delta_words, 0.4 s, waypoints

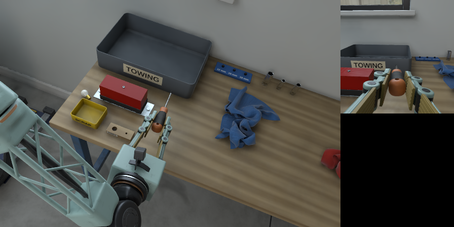R 52 698 456, 28 25 93, 94 13 -32, 32. Camera 825, 10 81 57, 99 -12 0

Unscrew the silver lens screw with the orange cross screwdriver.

R right 7 up 89 away 19 tipnear 17 ccw 9 tipleft 19 close 9
